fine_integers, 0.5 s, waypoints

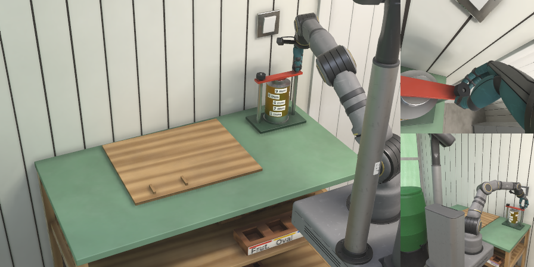R 633 -109 199, -1 1 -100, 84 -55 -1, 24, tips 12 20 104, 18 57 105, 3 56 105. Base. Camera -918 964 1096, 77 -36 -53, -42 -91 -1
63314,-10943,19877,-27497,-14906,-15,2388,1238,2004,10400,1826,5721,10522,343,5584,10543,0,0,0

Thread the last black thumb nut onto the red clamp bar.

63323,-10856,19803,-31214,-3152,-4,865,1371,3318,10104,1726,4684,10257,373,5123,10373,-5,-6,1
